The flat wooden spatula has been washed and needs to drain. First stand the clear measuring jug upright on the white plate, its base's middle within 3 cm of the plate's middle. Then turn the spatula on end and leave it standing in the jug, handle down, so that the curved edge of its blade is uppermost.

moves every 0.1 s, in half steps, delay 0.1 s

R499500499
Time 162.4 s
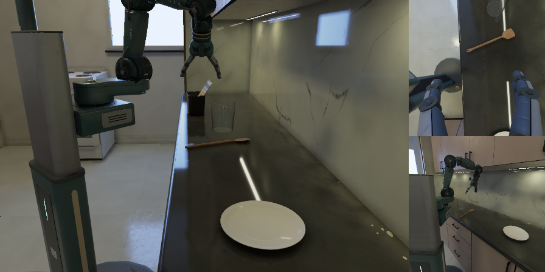C519 R496534516498591541600501503106t500437622i510562623m490562623e446473517

Rt500497499i500503499m500503499
Rt500489494i500512494m500512494
Rt500479486i500522486m500522486
Rt500475480i500526480m500526480
Rt500480482i500521482m500521482
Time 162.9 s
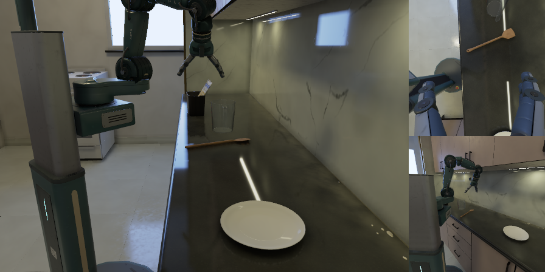C519 R496534516498591541600501503106t500418611i510581612m490581612e446473517

hold
hold
hold
R499500504t500498498i500501499m500501499
R502506521501506499500t500510509i500493506m500493506
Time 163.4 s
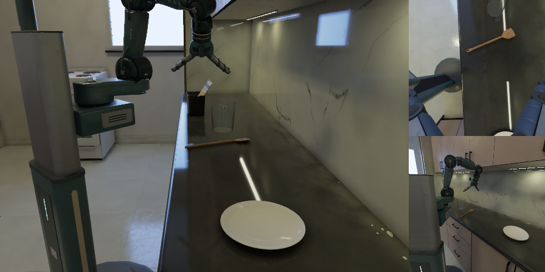C519 R496534516498591541600501503106t500407600i510591604m490591604e446473517

R507512542501512499500t500507507i500500501m500500501
R512520566501516499500t500507507i500496504m500496504
R517528584504520498500t500501501i500496503m500496503
R520530593504522498500i500496503m500496503
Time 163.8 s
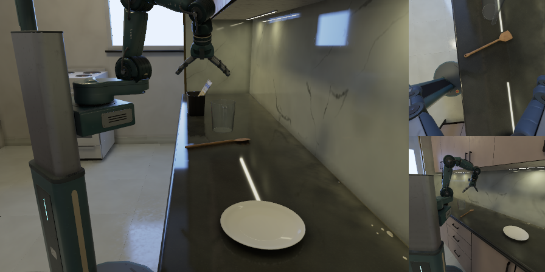C519 R499538527502591542600500494106t500414607i510588607m490588607e445473522

R520530596504524498500t500500499i500498501m500498501
R520530596503524497500i500497501m500497501
R520530593503524497500t500501501i500497502m500497502
R520532593506524497500t500502502
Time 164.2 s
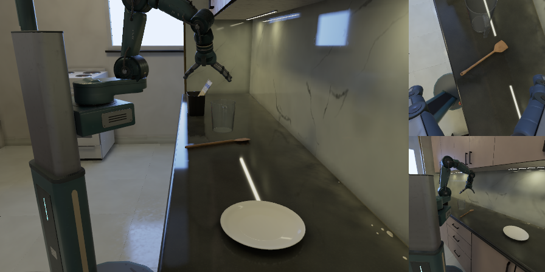C519 R504545547510590543597500477106t500415607i510583610m490583610e444474530

R520530593506524497500t500506504i500495503m500495503
R520530593503524497500t500516510i500487508m500487508
R520530593503524497500t500502501i500500499m500500499
R520530596504524496500i500503498m500503498
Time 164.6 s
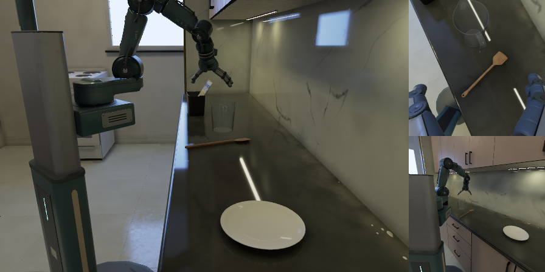C519 R508552568519588543592500460106t500424614i510575615m490575615e447476538

R522530594506524497500i500506496m500506496
R520530593506524497500
R520530593504524496500
R520528590504524496500
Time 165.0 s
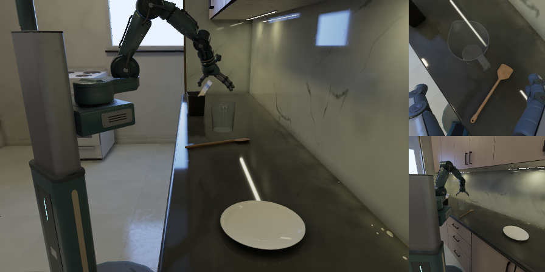C519 R513559589528587541583500444106t500419610i510580612m490580612e451480550

R521526583504522498500
R516520565504516498500
R511514543503512497500
R505506518
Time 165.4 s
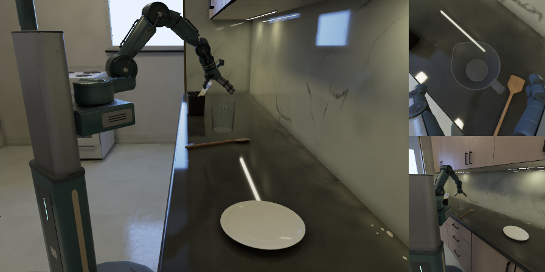C519 R516564605535586538574500433106t500419610i510580612m490580612e454486559

hold
R501498496
hold
R501502499t500503503i500496503m500496503
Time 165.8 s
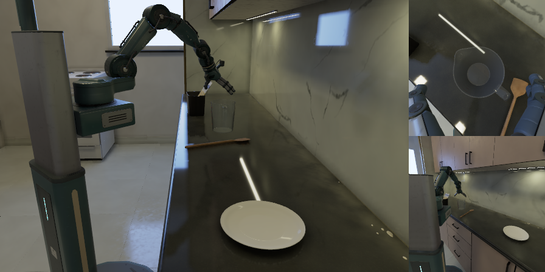C519 R517565607536585538573500432106t500419610i510580612m490580612e454486560

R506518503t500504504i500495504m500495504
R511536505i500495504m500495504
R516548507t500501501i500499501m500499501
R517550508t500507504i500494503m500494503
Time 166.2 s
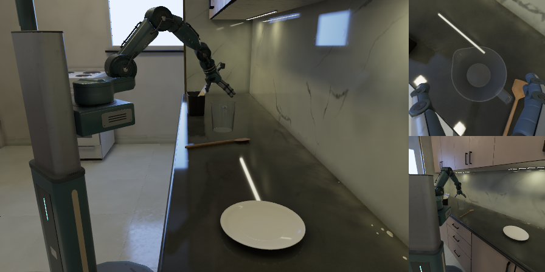C519 R519570608536585538573500432106t500422614i510576615m490576615e458490562

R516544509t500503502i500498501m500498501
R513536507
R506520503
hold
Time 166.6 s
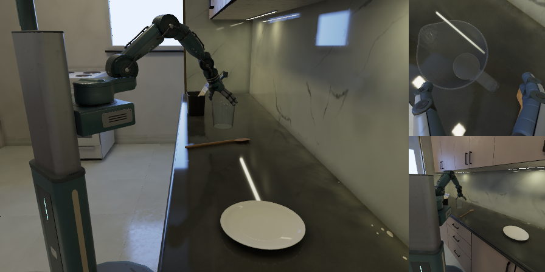C519 R522579610536585538573500432106t500425615i510573616m490573616e462496564

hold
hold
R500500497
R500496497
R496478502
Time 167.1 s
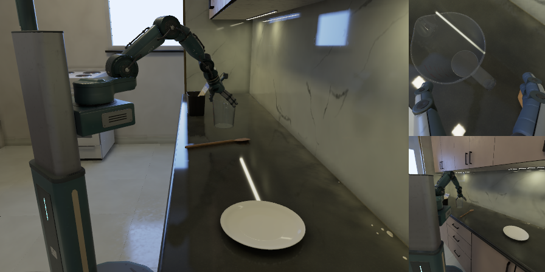C519 R522580611536585538573500432106t500425616i510574616m490574616e462496564

R492460512
R494460541
R499472568
R508502573501500501500
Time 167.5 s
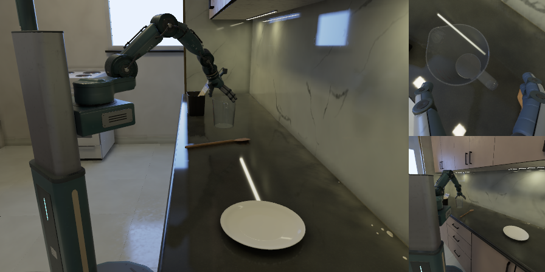C519 R521573617536585538573500432106t500425616i510574616m490574616e459496568

R516526559503500500500
R515536536
R512532517
R506518503
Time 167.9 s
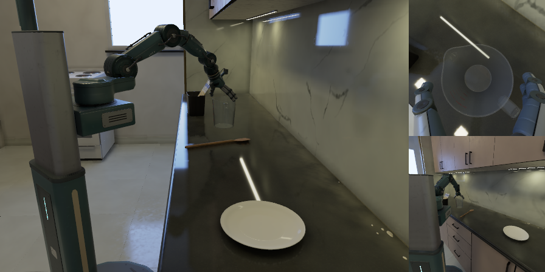C519 R523578628535585539573500432106t500425616i510574616m490574616e463505574

R501506499
hold
hold
hold
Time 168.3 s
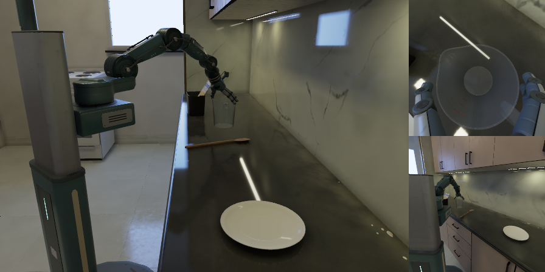C519 R524580629536585539573500432106t500425616i510574616m490574616e463506574

hold
R500498494
R500496494
R500496494
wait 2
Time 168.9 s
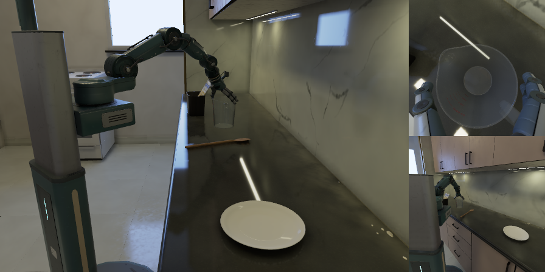C519 R524579629536585539573500432106t500425616i510574616m490574616e463506574

hold
Rt500506504i500496503m500496503
hold
Rt500506504i500495503m500495503
Rt500506503i500495503m500495503
Rt500503502i500495503m500495503
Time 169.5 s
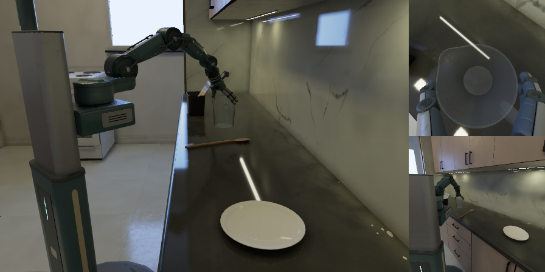C519 R524579629536585539573500432106t500431619i510570619m490570619e463506574

Rt500500499i500495503m500495503
Ri500495503m500501500
Rt500504501i500498501m500497501
Rt500512505i500494502m500492503
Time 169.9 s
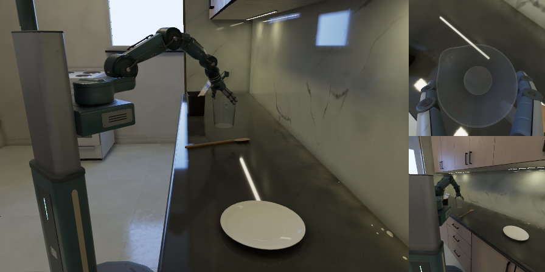C519 R524579629536585539573500432106t500431619i510565622m490567621e463506574

Rt500520507i500488503m500485505
Rt500521507i500486504m500486505
Rt500521507i500485505m500486505
Rt500522506i500484505m500485505
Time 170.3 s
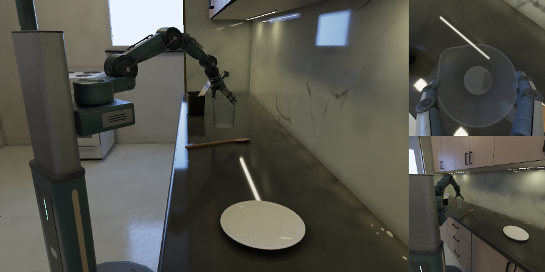C519 R524579629536585539573500432106t500435621i510564622m490564622e463506574

hold
Rt500521506
R500494497
R498480496
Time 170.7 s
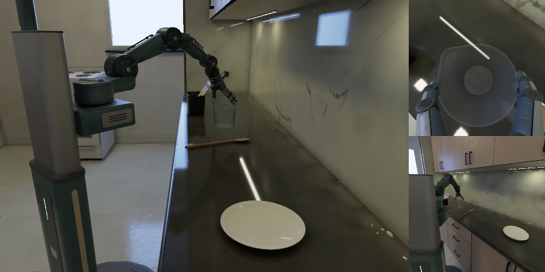C519 R524579628536585539573500432106t500436621i510565622m490564622e463506574

R500462486500502500500
R499448469500506500500
R501454441500512500500
R503476409500518500500
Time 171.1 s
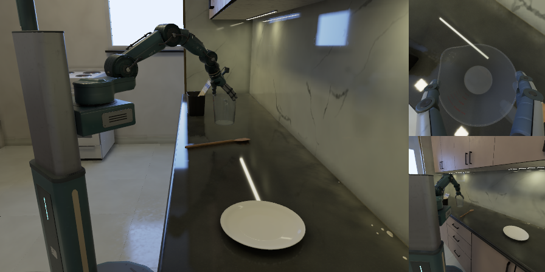C519 R524571625537585538571500430106t500435621i510565622m490564622e460498570

R505492392500520500500
R503498388500520500500
R503500388500522500500
R505500387499522501500
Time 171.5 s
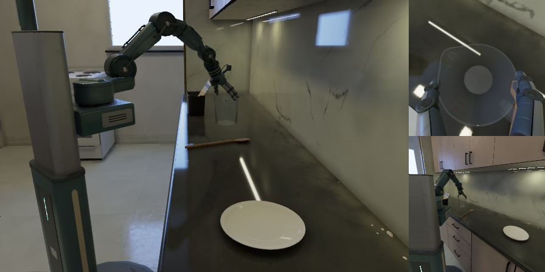C519 R525570602542585532560500420106t500435621i510565622m490564622e458489559

R505500387499522501500
R505500387500522500500
R502500387500520500500
R502500387499520501500
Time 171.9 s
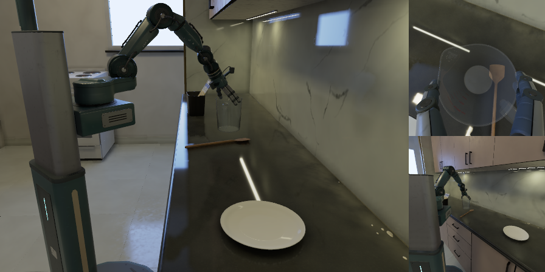C519 R526570579547585525546501411106t500435621i510565622m490564622e457484549

R502500387499522501500e496490461
R503502388500522500500
R502502390500520500500
R500502388500520500500
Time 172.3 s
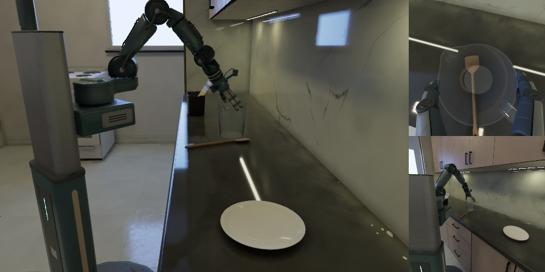C519 R527570555550585517532501405106t500435621i510565622m490564622e457482540

R500500388500522500500
R503500388497522500500
R505500389497522500500
R503500391500522500500
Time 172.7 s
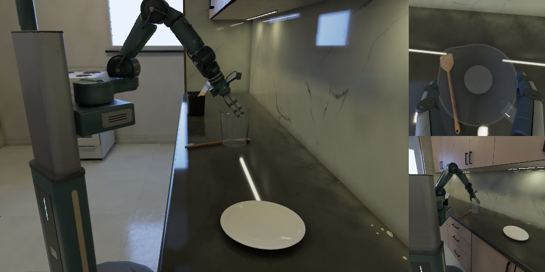C519 R528570531552585509517500401106t500435621i510565622m490564622e458482531

R502500390500522500500
R502500390500522500500
R502500390500520500500
R502500390500520500500
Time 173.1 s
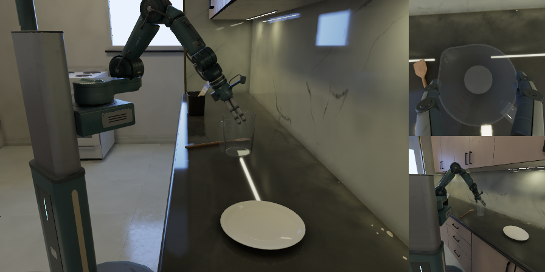C519 R529570508553585501500501400106t500435621i510565622m490564622e461483521

R503498391499522499500
R502498392499522499500
R502498392499522501500
R503498391500522500500
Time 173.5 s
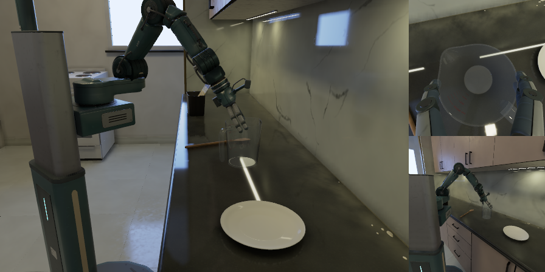C519 R530571484552585492485500401106t500435621i510565622m490564622e464485510

R502498390500522500500
R502498390499522499500
R501498391499522499500
R502498392499520499500
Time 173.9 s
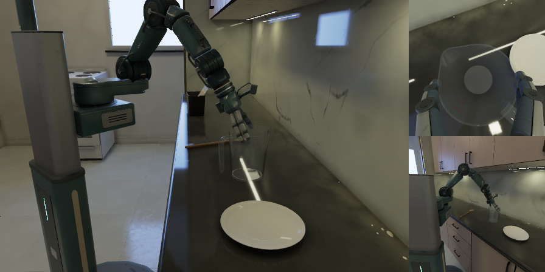C519 R532571460550585484469500405106t500435621i510565622m490564622e468488496

R502498392500520500500
R502496392500522500500
R502496392499522499500
R504498394499522499500
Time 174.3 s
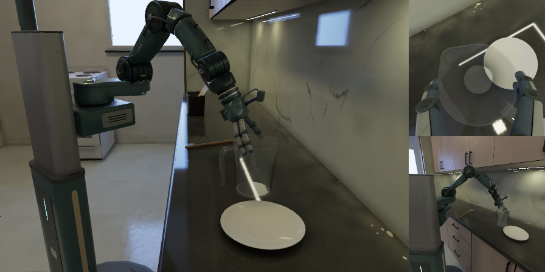C519 R533571437547585477454500411106t500435621i510565622m490564622e471493483

R502498395499520499500
R502498398499520499500
R501496414499518499500
R501496438500514500500
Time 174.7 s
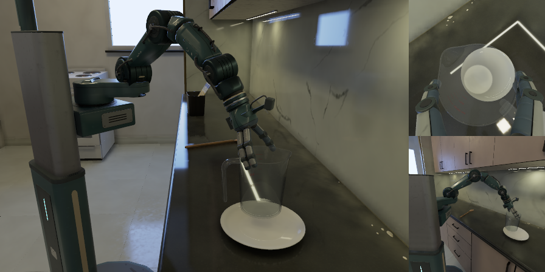C519 R534571414543585469442500419106t500435621i510565622m490564622e474501470

R500496465500508500500
R500498486
hold
R497498503499500499500
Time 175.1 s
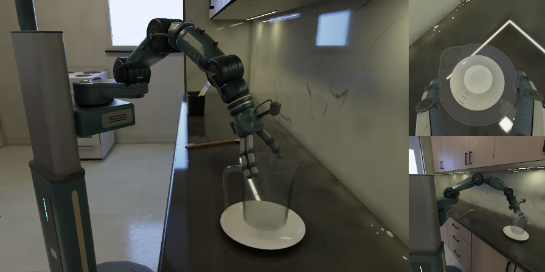C519 R534571407541585468438500422106t500435621i510565622m490564622e474503466

hold
hold
R499512507
R496526510
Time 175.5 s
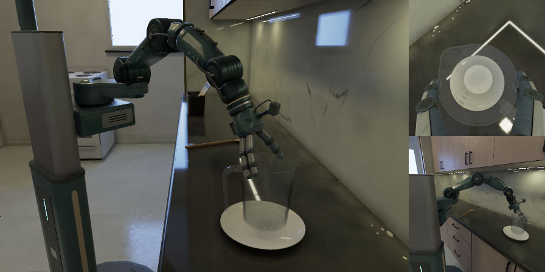C519 R534571407541585467437500422106t500435621i510565622m490564622e474503466

R496532510
R497526509
R496516507
hold
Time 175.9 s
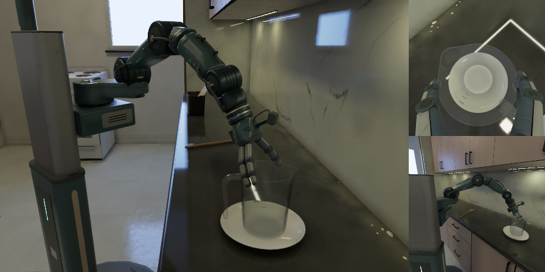C519 R534577408541585467438500422106t500435621i510565622m490564622e475505467

hold
R499500501
Rt500516505i500487505m500489504
Rt500505502i500496502m500496502
Rt500499500i500501500m500501500
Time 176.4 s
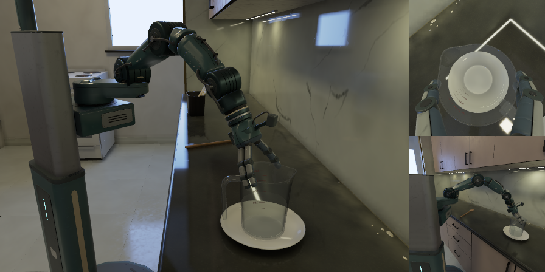C519 R533578408541585467438500422106t500433620i510566621m490566621e475505467

Rt500498500i500502499m500502500
Rt500498499i500503498m500502499
Rt500497498i500504497m500503498
Rt500491493i500510493m500509494
Rt500492495i500508495m500508495
Rt500495497i500503498m500505497
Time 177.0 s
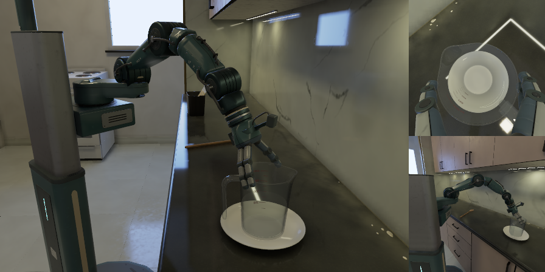C519 R533578409541585467438500422106t500428617i510573617m490572618e475505467

Rm500501499
hold
Rt500501500
hold
R495486506
R489470509
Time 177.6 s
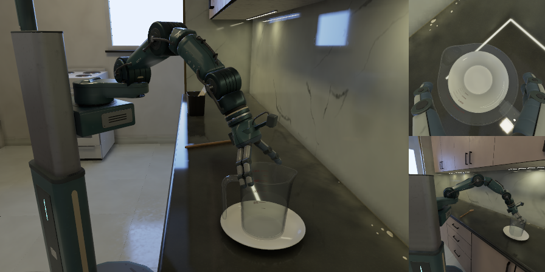C519 R533577409541585467437500422106t500425615i510574616m490574616e475504467

R485456513
R485452513
R486460512
R489470509
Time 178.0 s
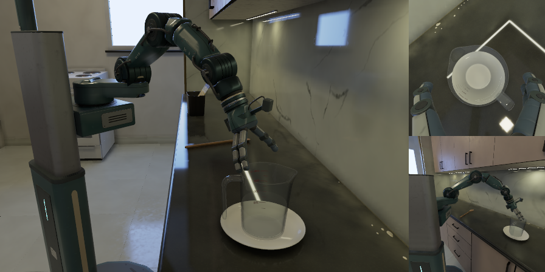C519 R530568411542585467437500422106t500425615i510574616m490574616e472498471

R493484504
hold
hold
hold
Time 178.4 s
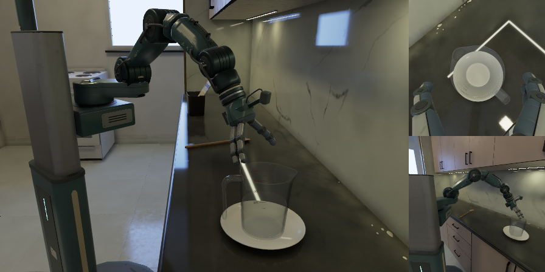C519 R530566411541585467438500422106t500425615i510574616m490574616e471497471

hold
hold
R499498504
R497498506
R497498506
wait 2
